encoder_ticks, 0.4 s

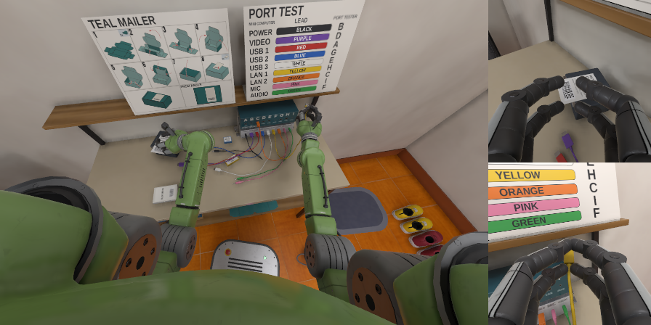R joints -2 -35 87 39 93 5 -2, 696 -193 245, 100 -3 1, -3 -100 -6, 0, tips 18 -2 147, 18 6 148, -18 8 147, -18 -10 147. L joints 0 -38 78 66 93 97 -54, 495 405 187, 31 83 -47, 94 -35 0, 13, tips 18 15 146, 18 -14 147, -18 -14 147, -18 15 147. Torso joints 702. Base. Camera 100 9 734, 52 7 -85, 13 -99 0
2025,1652,3032,2495,3107,2100,2025,0,18,-2,147,18,6,148,-18,8,147,-18,-10,147,2047,1618,2940,2802,3110,3153,1433,13,18,15,146,18,-14,147,-18,-14,147,-18,15,147,702,0,0,2048

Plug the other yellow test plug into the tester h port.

2076,1664,3143,2325,2871,1855,2335,0,18,28,125,18,-37,113,-18,-36,114,-18,33,116,2047,1618,2940,2802,3110,3153,1433,13,18,15,147,18,-15,147,-18,-15,147,-18,15,147,702,0,0,2048
